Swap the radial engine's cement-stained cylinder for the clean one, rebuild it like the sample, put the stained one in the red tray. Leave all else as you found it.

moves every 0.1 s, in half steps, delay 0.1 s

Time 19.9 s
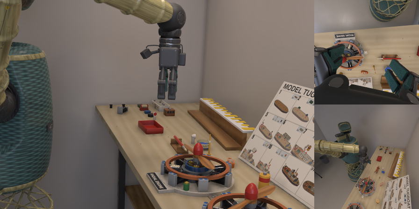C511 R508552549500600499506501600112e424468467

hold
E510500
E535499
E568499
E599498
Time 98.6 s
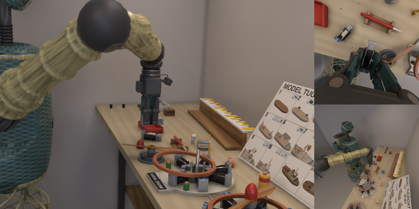C511 R495580584500600501527501404027e470500467

R535500378498526500500e436558408
R535500378498526500500e435562414
R536502376498526502500e434566420
R535502378498524502500e437568431
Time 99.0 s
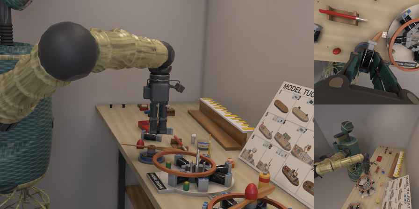C511 R503580557500600501509501400027e455514446

R535502382498524500500e440568439
R531502391496522499500e448562450
R523510420496516499500
R515520450496510499500
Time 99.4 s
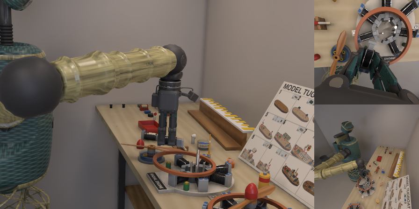C511 R510580532500600501491501400027e442529432

R509514477498506500500
hold
R500500500
hold
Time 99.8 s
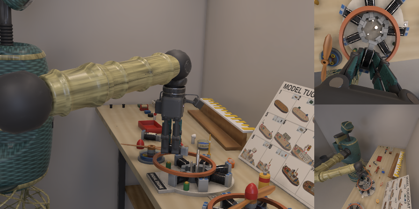C511 R512583525500600500486500401027e439534429

hold
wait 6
R501506504498498500500
R503514506
R501526504
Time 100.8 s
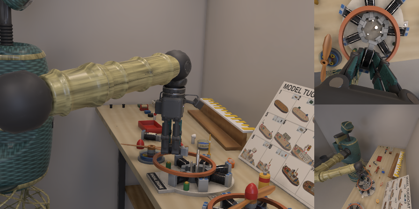C511 R512584525500600500486500401027e440534429

R500534502500500498500
R500534500
R500526502
R498514502
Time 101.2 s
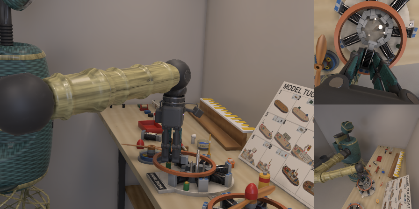C511 R513590525500600499486500401027e440535429

hold
hold
hold
hold
R500502502
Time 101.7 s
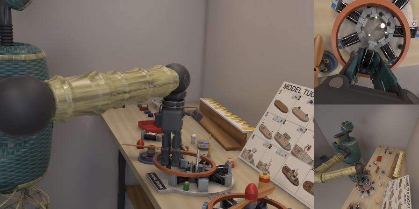C511 R513592526500600500486500401027e440536429

R500504502
R500506500
R500508500
R500508502
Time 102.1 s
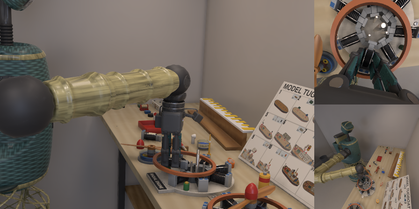C511 R513593526500600500487500401027e440536429

R500508502
R500508500
R500508500
R500508502
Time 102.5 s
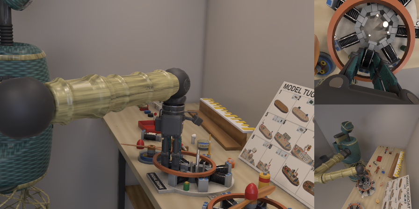C511 R513596525500600500487500401027e440536429

R500508502
R498508502
R498508500
R500508500
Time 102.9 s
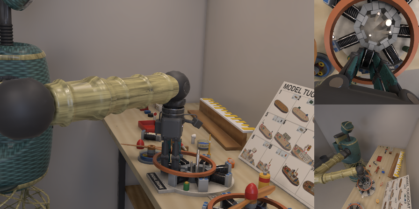C511 R513598526500600500486500401027e440537429

R500506502
hold
hold
R500500500
hold
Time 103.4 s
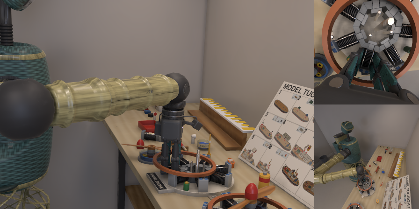C511 R513599526500600500487500401027e441537429

hold
R500500502500500500510
hold
hold
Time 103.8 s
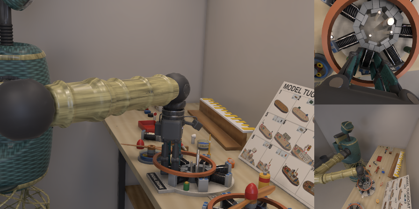C511 R513599526500600500487500401037e441537429

hold
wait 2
R500482500
R500464500
R498440502
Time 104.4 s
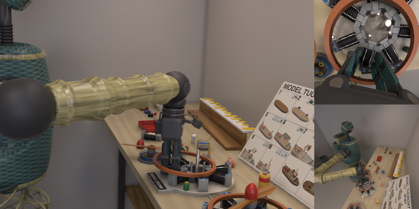C511 R513597525500600500486500401037e440537429

R498424498e496486501
R501436478500506502500e489500494
R504462454499514504497e480518487
R508484428501524506500
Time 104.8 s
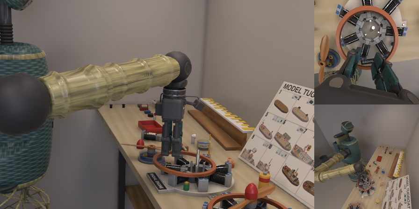C511 R513583522500600500483500401037e439535428

R510498415503528508500
R508510430501522506500
R504516456499514504500
R501510480498508502500
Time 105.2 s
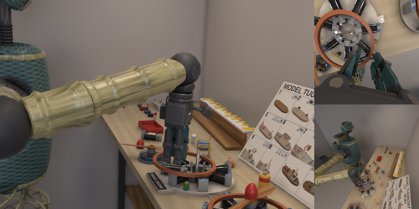C511 R515583506495600502466501406034e431544424

hold
R500500502
hold
R500500500
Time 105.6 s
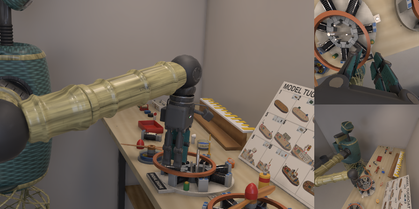C511 R515584505495600502464500407034e430546423

hold
hold
R500514502
R500528502502500502500
R500534500
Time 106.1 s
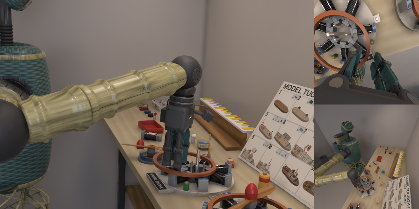C511 R515585505495600502464500407034e430547423

R500530500
R498518502
hold
hold
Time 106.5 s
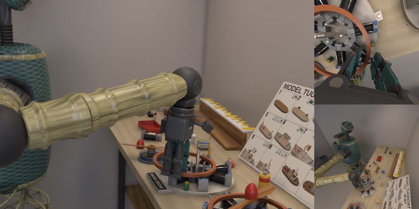C511 R515592504494600502464500407034e430549422

R500498502500500500474
hold
hold
hold
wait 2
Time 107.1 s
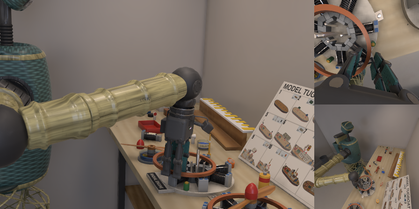C511 R515592505494600502464500407032e430549422

hold
hold
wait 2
R502492500500500498500
R508486499
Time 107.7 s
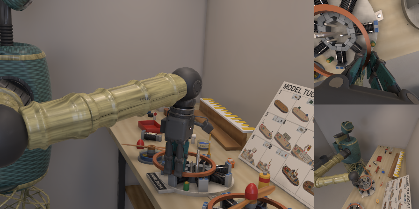C511 R515592505494600502464500407012e430548423

R523488495499500496500
R537494493497500494500
R539498493497500492500
R531498496497500494500
